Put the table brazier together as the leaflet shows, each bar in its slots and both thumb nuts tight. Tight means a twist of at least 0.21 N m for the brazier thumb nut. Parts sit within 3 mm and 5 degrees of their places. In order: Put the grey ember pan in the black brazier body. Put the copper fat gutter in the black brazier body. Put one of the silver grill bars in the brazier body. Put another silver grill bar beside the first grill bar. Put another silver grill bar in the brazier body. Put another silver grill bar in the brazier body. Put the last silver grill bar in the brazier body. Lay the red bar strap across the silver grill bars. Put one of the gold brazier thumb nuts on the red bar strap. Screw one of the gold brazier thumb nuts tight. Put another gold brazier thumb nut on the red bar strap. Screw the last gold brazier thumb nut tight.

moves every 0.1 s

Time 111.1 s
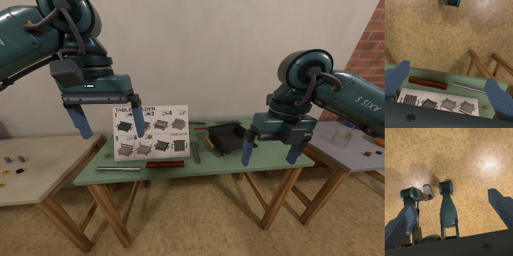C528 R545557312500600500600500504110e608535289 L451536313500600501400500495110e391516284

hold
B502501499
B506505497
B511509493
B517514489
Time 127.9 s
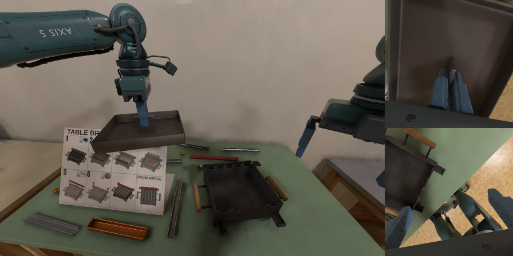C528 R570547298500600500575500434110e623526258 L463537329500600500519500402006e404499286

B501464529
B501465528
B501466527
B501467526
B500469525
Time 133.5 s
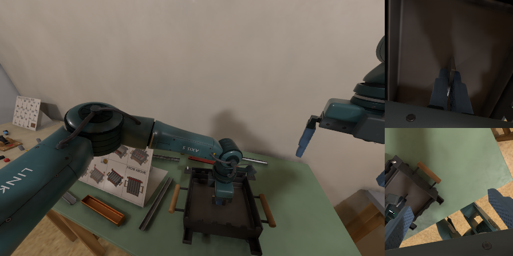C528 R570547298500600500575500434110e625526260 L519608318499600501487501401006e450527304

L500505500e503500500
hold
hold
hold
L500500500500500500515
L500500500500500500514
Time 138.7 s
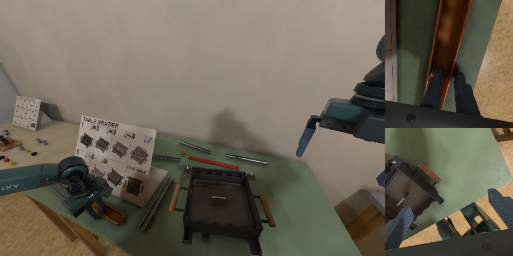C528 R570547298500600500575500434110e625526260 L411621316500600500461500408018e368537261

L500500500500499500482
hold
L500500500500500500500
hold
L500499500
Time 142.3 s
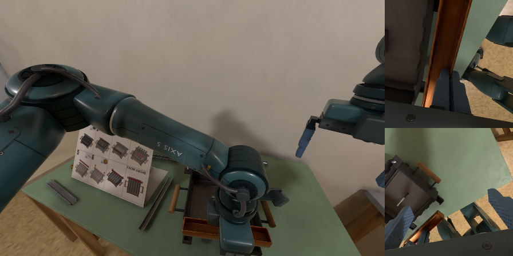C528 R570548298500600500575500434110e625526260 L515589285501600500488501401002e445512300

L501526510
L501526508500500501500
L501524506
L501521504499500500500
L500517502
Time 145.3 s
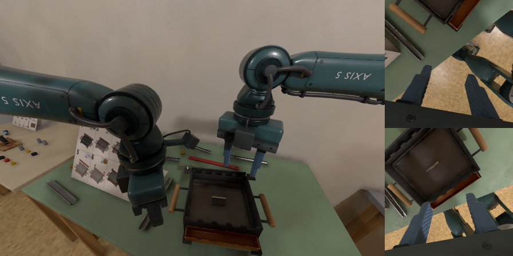C528 R522557307501600500585499448051e594507290 L474565289501600501533501406050e400502283

R450524509500494501500 L446481502500486501500e452507462
R450524509500494501500 L447481501499489501500e455510460
R450524509501494501500 L447480501499493501500
R450524509501495501500 L447480501500496501500
R450524509500495501500 L447481502
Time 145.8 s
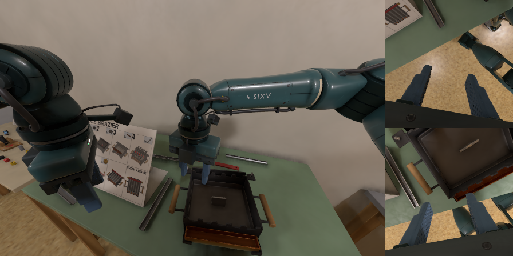C528 R496570311501600500590499457051e569510303 L446555290501600501549501413050e376510262

R450523509500494501500 L446481502
R451524509500495501500e450512508 L446482502
R451525509500495501500 L448486501
R452526508501495501500 L458495501499500501500
R455527508501496501500 L470503502
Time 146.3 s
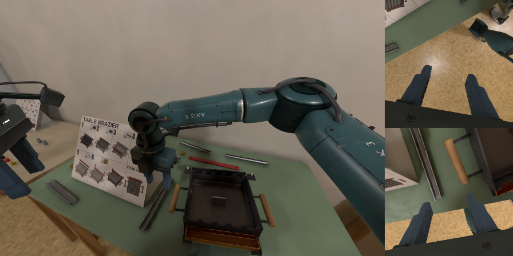C528 R469583316500600499594499466051e543518308 L419547290501600501549501413050e366522247

R466527507 L484504501
R478523504500498500500 L494502500
R490514502
R497505501
hold
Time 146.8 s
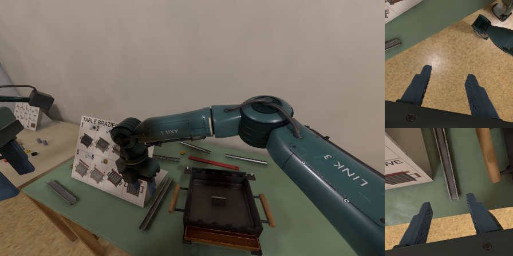C528 R459593318501600500595499469051e531525307 L415548290500600501549501413050e365525244

hold
hold
hold
R499499501
hold
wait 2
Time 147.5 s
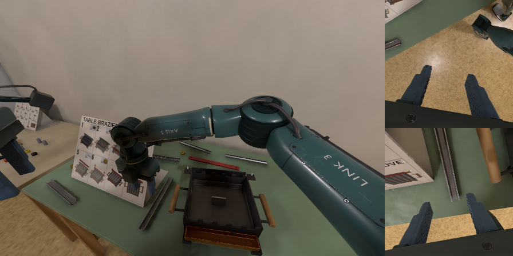C528 R458592318500600500595500469051e531525307 L415548290500600501549501413050e365525245

R501510501500500500493
R503521502500501500500
R504531502
R503537502500501501500
R502540502
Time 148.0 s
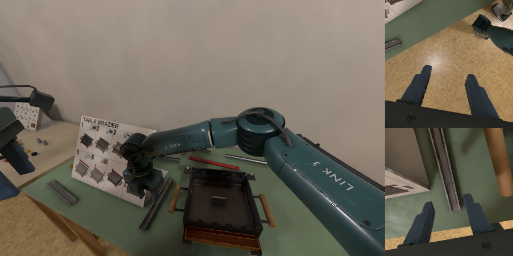C528 R460607319500600500595500468044e531531308 L415548290500600501549501413050e365525245

R501538501
R500532500
R500525500
R500518500
R500513500
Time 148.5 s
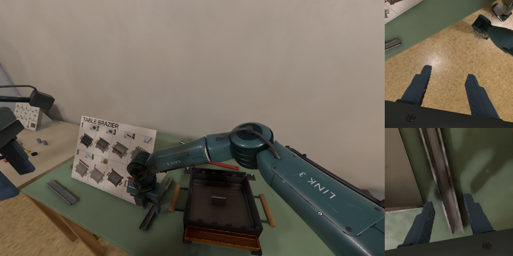C528 R460621319500600500595500468044e529540309 L415548290500600501549501413050e365525244

R500507500
hold
hold
hold
R500502501
R500503501500500500460
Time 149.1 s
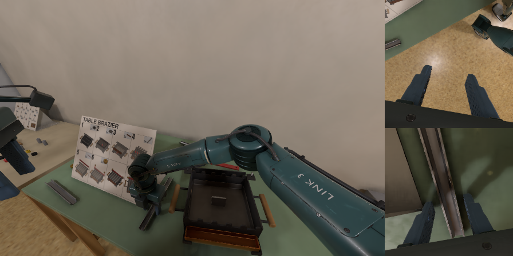C528 R460623320500600500595500468044e529542309 L415548290500600501549501413050e365525245

R500502500500500500460
R500501500500500500460
R500500500500500500466
hold
hold
R500498500
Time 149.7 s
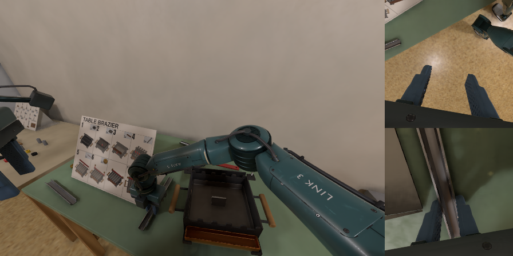C528 R460623319500600500595500468022e529542309 L415548290500600501549501413050e365525244

R500490500
R500479500
R501468500
R502458499e505474500
R504450499e508469499
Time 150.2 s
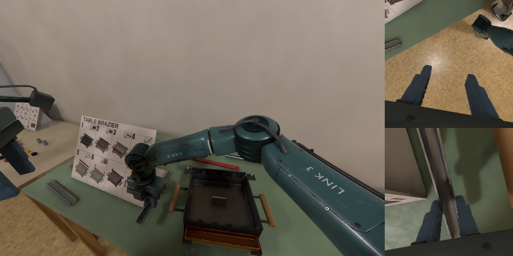C528 R460611319500600500595500468022e531534309 L415548290500600501549501413050e365525244

R507447499e511468498 L500500500
R512447498
R519450496
R530458494500498499500
R541469492501496499500
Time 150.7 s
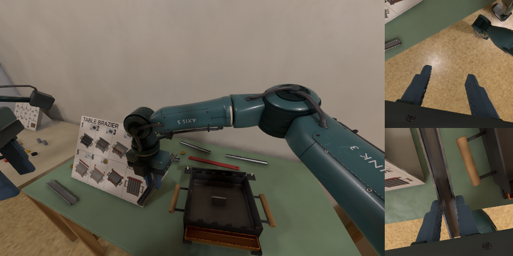C528 R469584317500600500595500469022e543518308 L415548290500600501549501413050e365525245

R549482491500494499500
R553491490500493500500
R555496490500493500500e554495493
R555497490500493499500e553496489
R555498489500494499500e551500486
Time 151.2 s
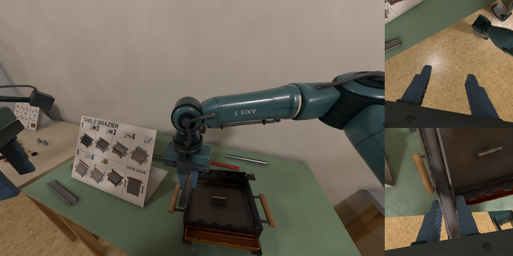C528 R497578312499600501598501481022e571514305 L415548290500600501549501413050e364525244

R555498489500495499500e553502482
R555498490e553503477
R555498490e552506473
R554499490500499499500e550509469
R552502490e546513467
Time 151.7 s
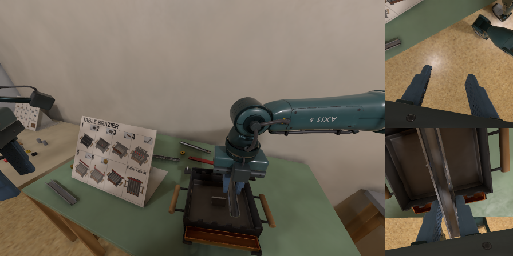C528 R526577306500600501599501486022e599517291 L415548290500600501549501413050e364525244

R541509492e535515473
R527513495e522513482
R513510497e510506491
Re503501497
R500500500
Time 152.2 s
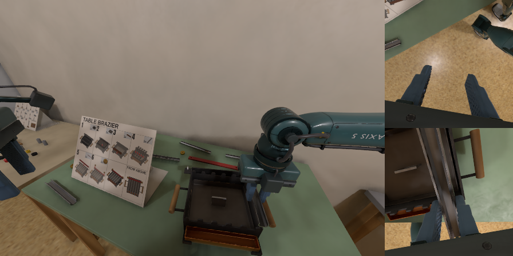C528 R539581303500600500599500486022e610522283 L415548290500600501549501413050e365525245

hold
R500502501
R499512501
R499523500499500500500
R499531500
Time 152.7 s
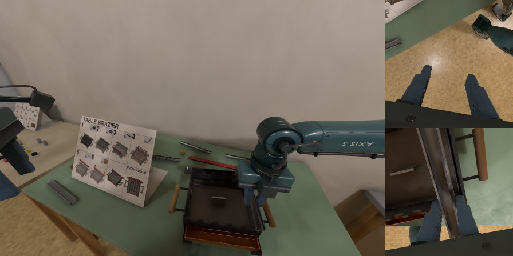C528 R538588303500600499599500486022e610524284 L415548290500600501549501413050e365525245

R499533500
R499527500500500500500
R500520500
R500515501
R500512500
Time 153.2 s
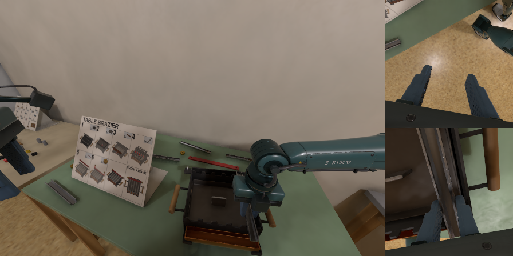C528 R538600303501600499599499486022e609530287 L415548290500600501549501413050e364525245

R500506500
hold
hold
R500500500
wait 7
R500500500500500500515
R500500500500500500505
hold
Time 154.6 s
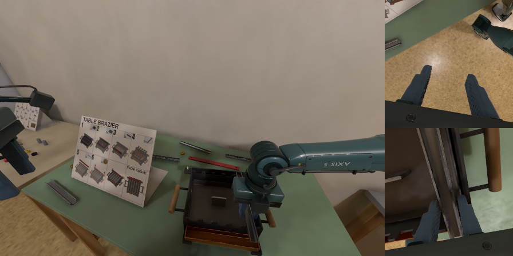C528 R538601303500600499599499486027e609531287 L415548290500600501549501413050e365525245

hold
R500499500 L500498501500499500500
R500493500 L497488503500495500500
R501485500500500500523 L492482506500490500500
R503474500 L481493516500483500500
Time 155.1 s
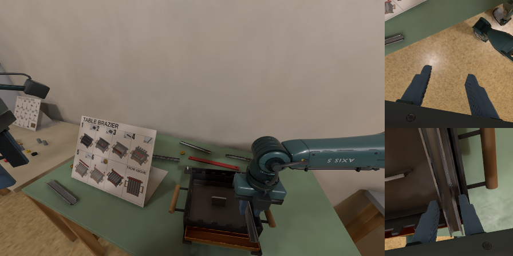C528 R539597303500600499599499486034e609530286 L413543292500600501558501418050e365523245

R506465499 L470509525500477500500
R513459498 L466522527500473500500
R521457497500502500500 L467528525500470500500
R527459496500508500500e519490470 L470531524501469501500
R529462496500514500500 L471531524501469501500
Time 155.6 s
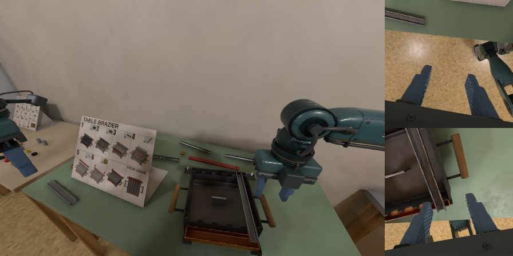C528 R548575301500600499598500478050e617524275 L396556306500600500591500459050e364529245

R526466497500517500500 L472530523500469501500
R524469497500517499500 L473529522500469501500
R524471497500518499500 L474529522501469501500
R523471497500518500500 L474528522501469501500e501501505
R524470496500517500500 L474528522501469500500e502499507
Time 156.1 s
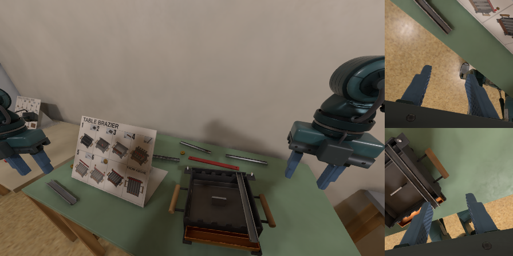C528 R561558300499600500586501448050e623524263 L381571318500600500599500516050e364531247

R524471497499516499500 L473528522501469500500
R522479497499513499500 L472530522501469501500
R517488498500509499500 L472531523501469501500
R509495499 L472532524500470501500
R503499500500501500500 L471533525500470501500
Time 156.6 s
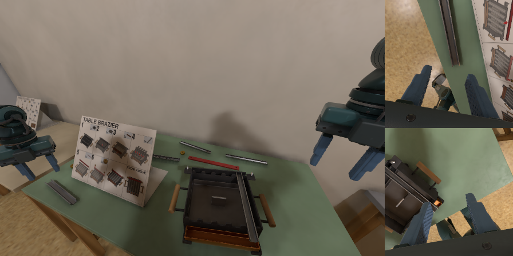C528 R570549298500600500575500434050e625525258 L366587331500600499574500567050e366532255

L471536525501472501500
L473536522501475501500
L481531515501481500500
L489525510501488500500
L495514505501494501500
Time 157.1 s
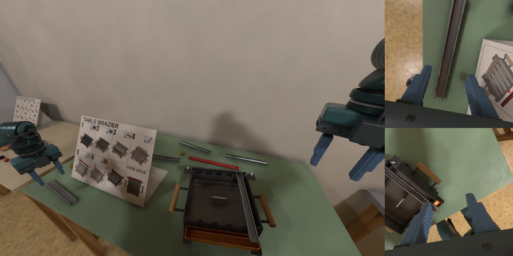C528 R570550298500600500575500434050e625525258 L356603339500600500546500589050e371537267

hold
hold
hold
L501509498500500500494
L502518496
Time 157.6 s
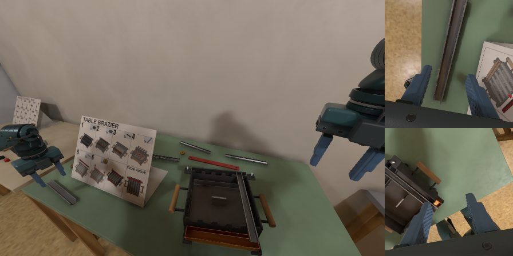C528 R570550298500600500575500434050e625525258 L356606339500600500545500589050e371538267

L502527496e500506501
L502531498e502506503
R500500500 L501528500
L500522500
L500516500
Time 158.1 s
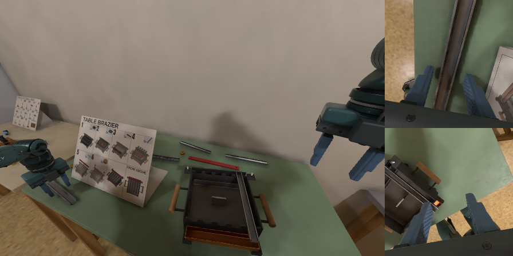C528 R570549298500600500575500434050e625525258 L356620338500600500545500589044e372542268

L500512500
L500506500
hold
L500500500
hold
L500500500500500499460
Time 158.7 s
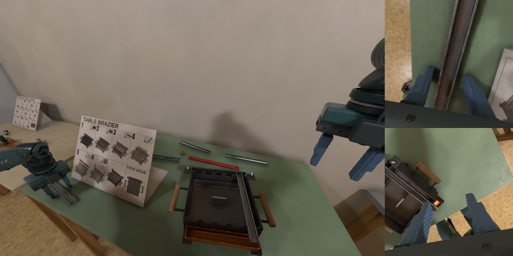C528 R570549298500600500575500434050e625525258 L356622338500600500545500589044e372543269

L500500500500500499460
L500500500500500500460
L500500500500500501467
hold
hold
